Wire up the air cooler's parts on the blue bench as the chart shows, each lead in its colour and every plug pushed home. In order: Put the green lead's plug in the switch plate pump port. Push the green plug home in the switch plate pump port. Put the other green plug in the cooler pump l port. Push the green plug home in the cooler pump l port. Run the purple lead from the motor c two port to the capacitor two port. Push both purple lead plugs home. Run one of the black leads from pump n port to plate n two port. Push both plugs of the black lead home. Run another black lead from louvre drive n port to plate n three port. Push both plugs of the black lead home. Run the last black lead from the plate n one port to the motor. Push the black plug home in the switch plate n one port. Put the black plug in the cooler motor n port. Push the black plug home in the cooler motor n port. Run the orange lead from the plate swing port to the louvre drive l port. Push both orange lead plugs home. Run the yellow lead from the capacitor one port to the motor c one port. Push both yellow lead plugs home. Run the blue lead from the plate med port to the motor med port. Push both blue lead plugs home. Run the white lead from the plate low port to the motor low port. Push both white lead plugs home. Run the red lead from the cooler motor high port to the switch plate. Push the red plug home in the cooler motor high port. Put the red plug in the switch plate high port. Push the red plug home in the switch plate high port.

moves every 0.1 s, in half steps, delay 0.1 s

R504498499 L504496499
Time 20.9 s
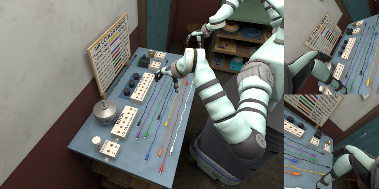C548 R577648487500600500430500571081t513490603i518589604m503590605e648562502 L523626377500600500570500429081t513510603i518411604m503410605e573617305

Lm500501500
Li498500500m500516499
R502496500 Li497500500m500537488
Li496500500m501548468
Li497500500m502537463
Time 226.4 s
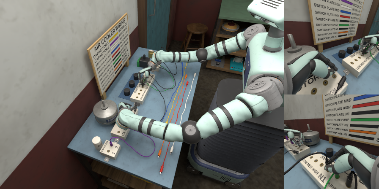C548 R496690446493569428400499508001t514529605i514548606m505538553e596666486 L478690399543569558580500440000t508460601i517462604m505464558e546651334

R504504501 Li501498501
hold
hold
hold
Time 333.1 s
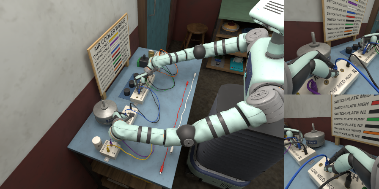C548 R490691432494570429400500508002t513527606i514545606m506538553e587656480 L472691384543570557580500440001t515471606i514452607m505463553e544661336

hold
R502498500t501518494i503486494 L504500501t501490497i501509497
R502496500t500510497i501495498m500499504 L502498502t501500500i500501500
R504494499t500501498i499506499m500500505 L502498500t501501500i500499500
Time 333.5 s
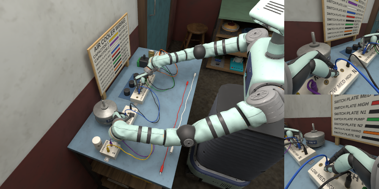C548 R490691432494570429400500508002t514527606i517546606m506538553e587656480 L472691384543570557580500440002t514471606i514452607m505463553e544661336

R504490499t499497499i496508499m500498507 L504494499t501501500i500498500
R504486499t499496499i498507498m500499506 L506486501t500501500i500498500
R506484499t499496499i498505499m500500505 L511482502502500500500t500502499i500496500
R508482498498500500500t500498500i499502500m500500502 L511478504t499506498i498487499m500501503
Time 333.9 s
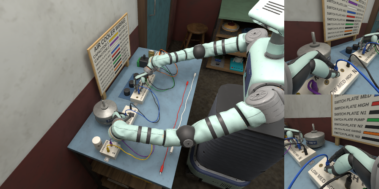C548 R490690431494570429400500508006t513526605i514553605m506536560e588655481 L472690384543571556580499440005t514474606i514452607m505463553e544661335

R510482498m500501501 L511478502502500500500i498489497m500500505
Ri500499500 Lt499502499i499494497m500500505
Rt500501500i500499500 L504494501t499498500i500500499m500500503
Li500503501m500500502
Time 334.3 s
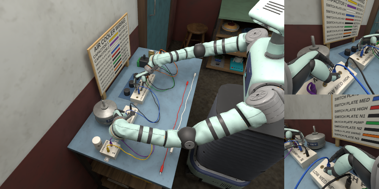C548 R491687431494570429400500509009t513524605i513555605m506536562e588655483 L474687384543570557580500440013t514479604i513443605m505463557e545662334

Lm500500502
R504494499t500503500i500498500 Lt499497500i500501500m500500504
R502494500t500505500i500495500 Lt499494500i500506500
R500494500
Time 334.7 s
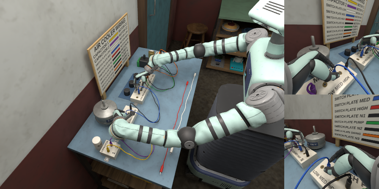C548 R491687431494570429400500508007t513525604i513554605m506537562e588655482 L473687384543570557580500440009t513475605i513445606m505463561e545662334

Rt500505500i501495500 L504496501t500494500i500506500
R502496500t500505500i501495500 Lt500494500i501507500
Ri501495500 Lt500494500i501506500
Rt500505500i500495500 Lt500497499i501507499
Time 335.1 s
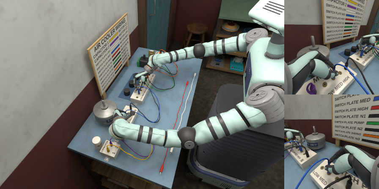C548 R490687431494570429400500508000t513530605i514549605m506537562e587654482 L473687384543570558580500440000t513469605i513451606m505463562e545662334

Rt500503499i500497499 Lt501495498i501506498
R504498501t501507497i501493497m500500498 Lt501491496i501509496m500500498
R504504501t501510496i502491496m500500497 L502504500t502488496i502510496m500500497
R504512501t501512496i502489496 L500510500t501488496
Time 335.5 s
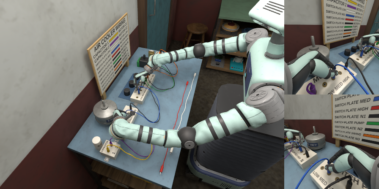C548 R490687431494570429400500508000t513531605i513547606m506537562e587654482 L474687384543570557580500440000t513469605i513454606m505463562e545662334

R504518501i502489496m500500497 L500516502t501488496i502511496m500500497
R502520500m500500497 L502520502m500500497
R500522500 L500522500t499489496
R500522500t499511496m500500497 L500522500t498489496m500500497
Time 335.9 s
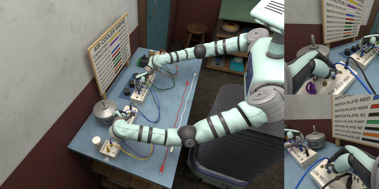C548 R491688431493569428400499508000t515533604i515546605m506537558e587655480 L473688384543569558580501440000t515467604i514454606m505463558e544661336

hold
hold
R500510500m500500498 L500510500t499491497i501508497m500500499
R500506500t498506498i500494498m500500501 L500508500t500497499i500503499
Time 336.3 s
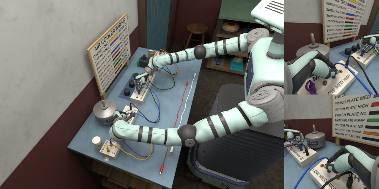C548 R491689431493569428400499508000t515533604i515546605m506537555e587656480 L473690384543569558580501440000t515467605i514455605m505463555e544661336

R500504502t497497499i499503499m500500504 L502504502t500501500i500499500m500500501
R500500502t497491500i498510500m500500505 L502500502t500501500i500498500
R502496500t497490500i498511500m500500505 L502496500t500501500i500497500
R504488499t497490500i498511500m500500504e499490506 L504490499t499502500i499496500
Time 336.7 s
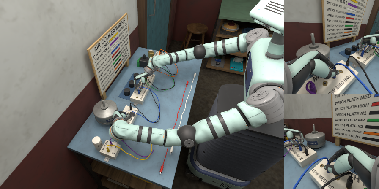C548 R490690431494570429400500509004t515528604i514551605m506537559e587656480 L473690384543569558580500440000t516470605i515454605m505463556e544661336

R506482499i499504500 L506484499t499505499i499493500m500500501
R508480498t500499500 L506480499t497509499i498491500m500500503
R508486498i500499500 L506486499t498507499m500500504
Ri500499500 Lt498504500m500500504
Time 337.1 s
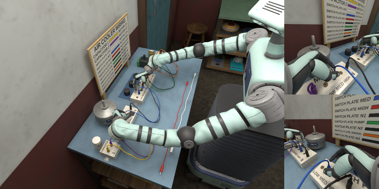C548 R491687431494570429400500509014t512521604i512558605m506537562e587654482 L473687384543570557580500440009t514476604i513446605m505463558e544662335

Lm500501503
Lm500500502
Lm500500502
R504500501 L504498501
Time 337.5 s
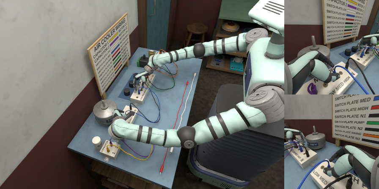C548 R491687431494570429400500508013t513522604i513557605m506537562e587654482 L473687384543570557580500440013t513478604i513443605m506464562e544661335

R504502501 L504502501
R504504499 L504506501
R504506501 L504504499
R505496505 L504494497
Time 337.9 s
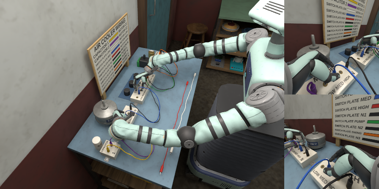C548 R491689431494570429400500508013t513522604i513557605m506537562e588655482 L473689384543569558580500440013t513478604i513443605m506463562e545662335

R508482509 L501482494
R513466516 L502466487
R521452522504500497500 L505452483496500503500
R537446532511502494500 L515446483489498506500
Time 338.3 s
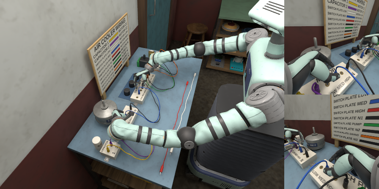C548 R493682434494571430400501509013t513522604i513557605m506537562e589652487 L473682381542571557580500440013t513478604i513443605m506463562e544660332

R553446541519502492500 L528446484479498508500
R566446548526502489500 L540446486474498511500e512508469
R575450553530502484500 L547448489472498512500
R580460556531502482500 L549460488470498512500
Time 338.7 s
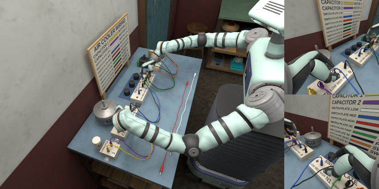C548 R506672445498583444401506512012t513522604i513557605m506537562e595642503 L480672378535583543582495443013t513478604i513443605m506463562e548662324

R582472557529500482500 L551474488470498512500
R583486559528500484500 L552486486471498510500
R585494559528500484500 L552494486473498509500
R585498561527500482500 L553498488473498509500
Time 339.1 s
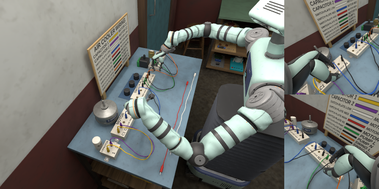C548 R524669458507593463402514516012t513522604i513557605m506537562e605632514 L490669374526594524584490446013t513478604i513443605m506463562e551662314

R585498561527502482500 L553498488473498509500e509494474
R585500561527502482500 L550500486473498509500e508490476
R585500561527500482500 L550500486471498508500e505484475
R585500559527500482500 L552500486471498508500
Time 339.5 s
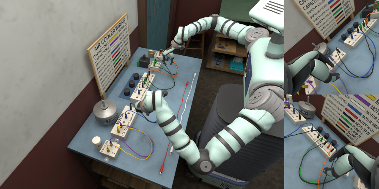C548 R540669471516597480404520521012t513522604i513557605m506537562e613626521 L500670371519598507586487450013t513478604i513443605m506463562e553661309

R585500559527502482500 L552500486473498509500
R585500561527502482500 L552500484473498509500
R585500561527502482500 L550500486471498508500
R585502559527502482500 L550500486471498508500
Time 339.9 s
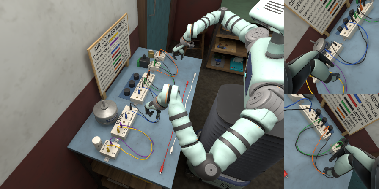C548 R559670485526597499407525527012t513522604i513557605m506537562e625618526 L511670367512598486588483455013t513478604i513443605m506463562e555655302

R585502559527502482500 L550500486471498510500e488464490
R582502557527502482500 L548500487473498509500e487464496
R573500553524502485500 L544500487477498507500e485460499
R557500540518500488500 L535498489481498506500e486468503
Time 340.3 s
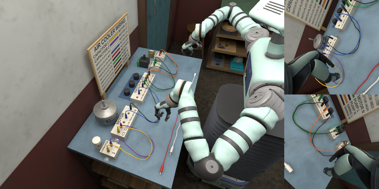C548 R579671500537591519411529535012t513522604i513557605m506537562e641611529 L523671364505593464590480461013t513478604i513443605m506463562e552644299

R538500525513500491500 L523498493488498502500
R519498513507500495500 L509496496494500501500
L504498497
R502498500
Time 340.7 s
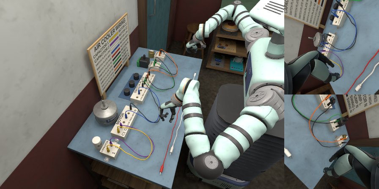C548 R584671503541588525412531536012t513522604i513557605m506537562e645610529 L525671363503591458590480463013t513478604i513443605m506463562e551641299

hold
L502496500
hold
R500498498
L500498498
R502498498
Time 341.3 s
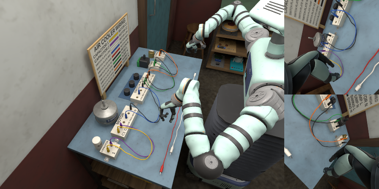C548 R583671503541588525412531536012t513522604i513557605m506537562e644610529 L525671363503591459590479462013t513478604i513443605m506463562e551641299

hold
hold
hold
B494507500
B484519499
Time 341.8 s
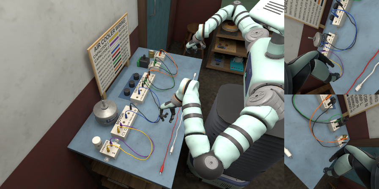C548 R583671503541588525412531536012t513522604i513557605m506537562e645610528 L525671362504591458590479463013t513478604i513443605m506463562e551641298

B476530498
B472534498
B474532499
B481523499
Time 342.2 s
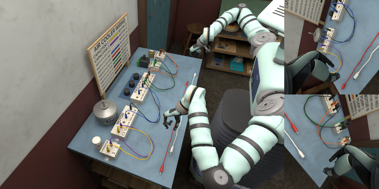C548 R590670486541588525412530537012t513522604i513557605m506537562e651610511 L531671346503591459590480462013t513478604i513443605m506463562e557641281

B491510500
hold
hold
hold
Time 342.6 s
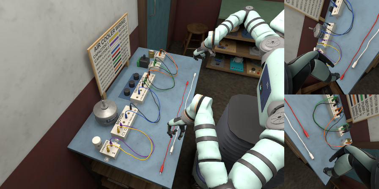C548 R591672483541588524412531536012t513522604i513557605m506537562e652610508 L532671343503591458590479462013t513478604i513443605m506463562e557641279

hold
hold
hold
hold
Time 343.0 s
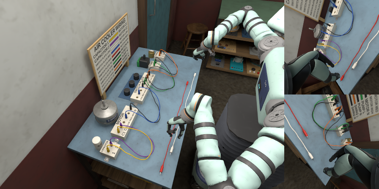C548 R591671482541588525412531537012t513522604i513557605m506537562e652610508 L533671341503591459590480462013t513478604i513443605m506463562e558641278

hold
hold
R502506498500500502500 L504506497
R502518498501500504500 L504518497500500502500
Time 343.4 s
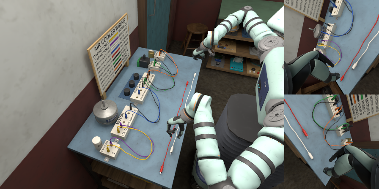C548 R591671483541588524412531536012t513522604i513557605m506537562e652610508 L532671342503591458590479462013t513478604i513443605m506463562e558641278

R502532498503500506500 L502534498501500504500
R502546498503500507500 L502546500503500504500
R502552498504500509500 L504552499503500504500e527562501
R502550498504500509500 L504550499501500506500
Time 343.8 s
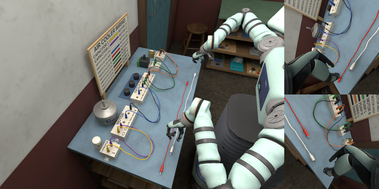C548 R591680482537589526411526537012t513522604i513557605m506537562e651616509 L532680342502591460591482462013t513478604i513443605m506463562e562652278

R502538500503500507500 L504538497
R502524500501500506500 L502524498501500504500
R502510498 L502510500
hold
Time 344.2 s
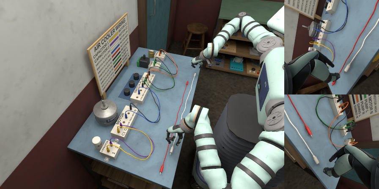C548 R591688482533590528410521538012t513522604i513557605m506537562e651620509 L532688342499592460591484462013t513478604i513443605m506463562e565657278

L502498500
hold
R502498500502500502500
R502502498506498501500 L502502500497500505500
R499508496515498501500 L504508501492500510500
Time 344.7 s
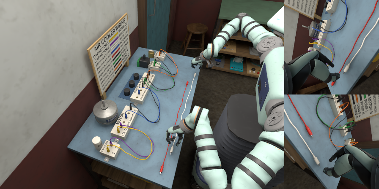C548 R591689482532590528410520538012t513522604i513557605m506537562e651620509 L533689342499592460591485462013t513478604i513443605m506463562e566657278

R499514494523498502500 L505516503485502515500
R498522490531498502500 L505522503478502521500
R500528490535498503500 L507528503476502523500
R500532492535498503500 L507532503476502523500
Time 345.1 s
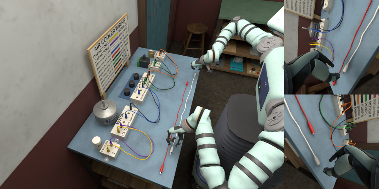C548 R590692482531585543409513539012t513522604i513557605m506537562e644627508 L533692342489586450592490463013t513478604i513443605m506463562e565662281

R501536494533496502500 L507536503478502523500
R501538494527496501500 L505538503481504520500
R501532496519498502500 L504532501488502512500
R504522497 L504522499495500505500
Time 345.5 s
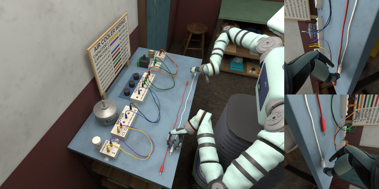C548 R590700481528573562408502539012t513522604i513557605m506537562e635639504 L533700342474573437592499462013t513478604i513443605m506463562e567669287

R504514497 L502514498
R502508498 L502508500
L502504500
hold
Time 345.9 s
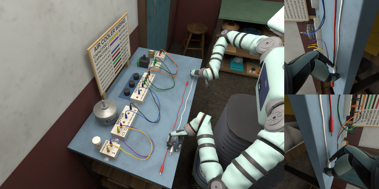C548 R590704481527571565408500539012t512522604i512557605m506537562e634643503 L533704342472571435592501462012t512478604i512443605m506463562e567670288

Li501501500
hold
Rt501502500i500498500 Lt501498500i501503500
R502500500t501505500i500496500 Lt501495500i501505500
R502502500
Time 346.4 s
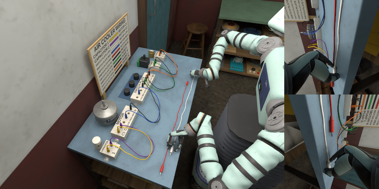C548 R590704481527571565408500539012t512522604i512557605m506537562e634643503 L533704342472571435592501462012t512478604i512443605m506463562e567670288

Rt501505500i500495500 L502504498i501506500
Rt501505500i501494500 Lt500496500i501507500
R502502500500500498500 Lt500496500i501508499
Rt501505500i501492500 Lt501496500i501509499
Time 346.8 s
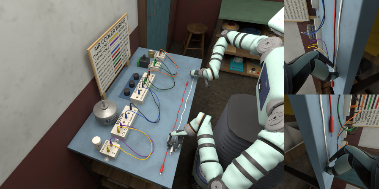C548 R590704481527571565408499539007t512526604i512556606m506537562e634643503 L533704342472571435592501462007t512474604i512445606m506463562e567669288

R504502501t501505500i501491499 Lt501495500i502510499
Rt501505500i502491499
Ri502489498 Lt501495500i502511498
Rt501504498i502489497 Lt501498499i502509497
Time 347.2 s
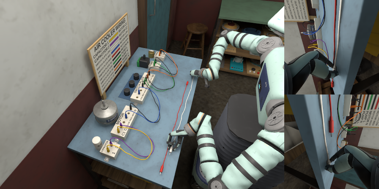C548 R589704481526570566408499538001t512531605i513553607m506537562e634643502 L533704343472571435592501462002t512470605i513448607m506463562e567669288

Rt501508497i502485495m500500498 Lt501493497i502514495m500500498
Rt502513495i504481493m500500497 Lt501488495i503519493m500500497
Ri503482493 Lt502488495i504520493
Ri503482493m500500497 Lt501489496m500500497
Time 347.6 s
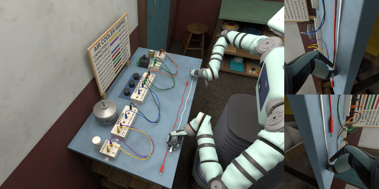C548 R589704481526570566408499538000t513532604i513551607m506537560e634643503 L533704342472570435592501462000t512468604i513448607m506463560e567669288

Rm500500497 Li503519493m500500497
R504504499i503482494
R504506499 Lm500500497
Rm500500497
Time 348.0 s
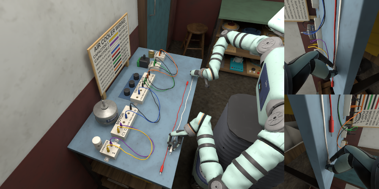C548 R589704481527570566408499538000t513532604i513551606m506537557e634643503 L533704342472570435592501462000t512468604i513449606m506463558e567669288

hold
Lt501488496m500500498
Rm500500498
hold
Lm500499498
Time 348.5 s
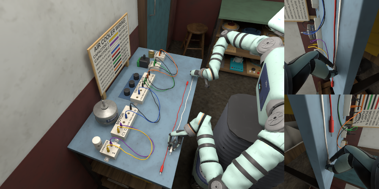C548 R589704481526570566408499538000t512532604i513551607m506537554e634643502 L533704342472570435592501462000t512468604i513449606m506463554e567669288

R504504499 L504502499
R504496497 L504496499
R504486497e496486503 L504486501
R501474496494500499500 L503472504503502495500
R500464492488500500500t501509497i502488496m500501499 L505464505509502492500t500492497i502513496
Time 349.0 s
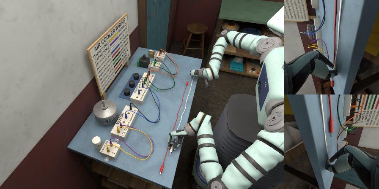C548 R589702481527571565408500538000t513531604i513550606m506537553e634641503 L533702343473571435592500461000t512469604i513450606m506462553e567670287

R500462490479500498500t500506498i501491497m500501500 L505462507514500487500t500495498i502509497e491484496
R498464490471498497500m500500501 L503464507519500482500t500493497i502510497m500500501e486476491
R496466491467498498500t501508497 L504466509524502477500t500492498i501509498
R494468491465498497500t501510497i502490497 L504468509526502477500i501508498
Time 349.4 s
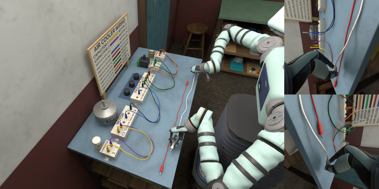C548 R589695478528581552407508537001t512530605i513549606m506538553e638631506 L534695345481581445592494460002t511471604i514451606m506462553e566665285

R494466491463498499500t501512496i502489496 L504466509526502477500m500501501
R494466489464498501500t501513496i502488496m500501499 L502466510526502479500
R484466483467496506500t501514495i502486495 L499466515527504482500t501491497
R475466478470496512500t501515495i502485495 L491466518530504488500t501492497
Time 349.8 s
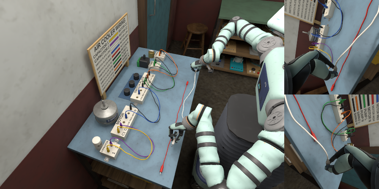C548 R587689476528591532407517532001t513530604i513549606m506537554e645624508 L535689347493592461590488457001t510471605i513451606m506463554e565661282

R466466474471496520500t502515495 L486466521533504492500t501491497
R461466469472496524500 L484468521534504495500t501492497
R459466467474494525500t502513495 L484466523534504497500
R459466467475496527500 L482466524534504497500t502490497i502510497
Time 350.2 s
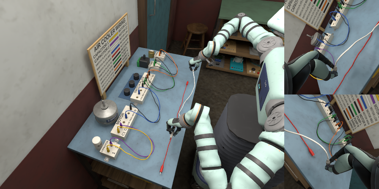C548 R580682469515598511404512526000t512531604i513550606m506538553e649620509 L532683353499599484587493452001t510470604i513451607m506463554e566660279

R459466467472496526500 L482466524534504497500t503488496i502511496m500499499
R457468466472494526500 L483466526536506497500t503487496i502512496e516528507
R452468464472494526500 L481466530534508497500t502486495i501513495e513532516
R450466461472492524500 L480466532534508497500t503485495i502514495m500500499e506528521
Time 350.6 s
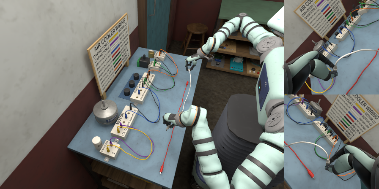C548 R569675461496600492402498521001t513531604i513549606m506538553e650621509 L528675359501599510585504448001t510470604i514451606m506462554e569663278

R445464458474490523500 L479464539534508497500
R443464456474488523500 L479464541534510497500t503486495
R443464458474488521500 L479464541534510497500
R450468461476490521500 L481466538532510498500
